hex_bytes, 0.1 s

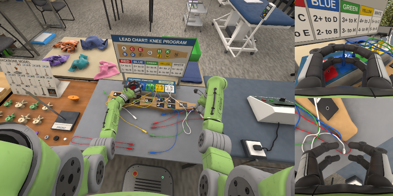R 361 709 409, 0 100 0, 73 0 69, 20, tips 19 -18 131, 18 18 131, -18 18 131, -18 -18 131. L -68 667 604, 59 0 80, 80 0 -59, 0, tips 18 6 131, 18 -4 131, -18 -10 130, -18 10 130. Base. Camera 1541, 0 82 57, 100 0 0

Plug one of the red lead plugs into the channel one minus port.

7E47FF812805863801D81800800800800800800800800800800800800800800800800800800FFF800800800800800800800800800800800800800800800
